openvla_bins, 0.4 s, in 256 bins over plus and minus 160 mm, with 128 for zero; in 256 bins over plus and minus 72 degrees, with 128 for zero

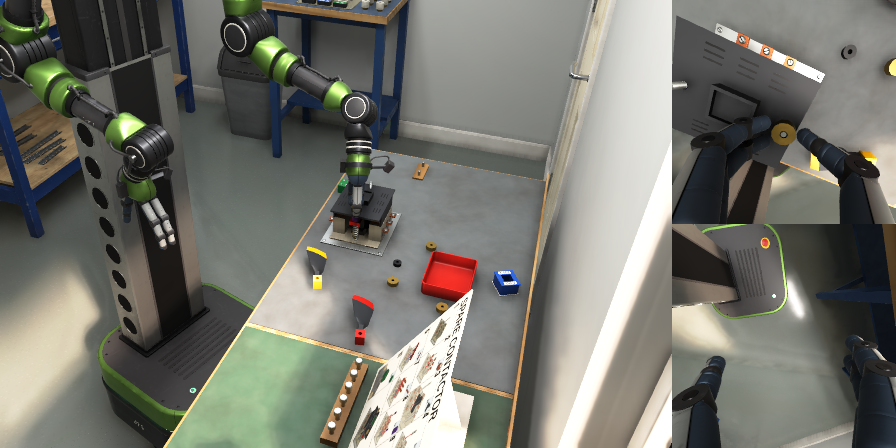R -424 10 1417, 1 83 55, 77 35 -53, 126, tips 0 -75 146, 12 74 147, -12 74 147. L 50 -45 1556, -2 77 63, -2 63 -77, 28, tips 0 23 145, 12 -23 146, -12 -22 146. Base. Camera 1732, 2 -81 -58

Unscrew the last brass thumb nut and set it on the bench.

128 128 128 128 128 128 255 128 128 128 128 128 128 128 128 128 127 128 128 126 202 181 61 128 128 128 128 128 128 128 128 128 128 128 128
